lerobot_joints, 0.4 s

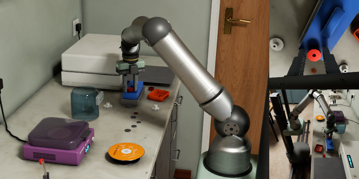R joints 0 40 -59 92 37 69 169, 457 -342 73, 0 0 -100, -83 -55 0, 32. Torso joints 371. Camera 77 1369 752, 19 -91 -36, -98 -21 1
{"j1.pos": -0.2, "j2.pos": 40.3, "j3.pos": -59.4, "j4.pos": 92.4, "j5.pos": 36.9, "j6.pos": 68.8, "j7.pos": 169.3, "grip.pos": 30, "t1.pos": 370.5}

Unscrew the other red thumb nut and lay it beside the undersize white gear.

{"j1.pos": -0.2, "j2.pos": 40.2, "j3.pos": -59.3, "j4.pos": 92.4, "j5.pos": 36.8, "j6.pos": 68.7, "j7.pos": 169.1, "grip.pos": 0, "t1.pos": 370.5}
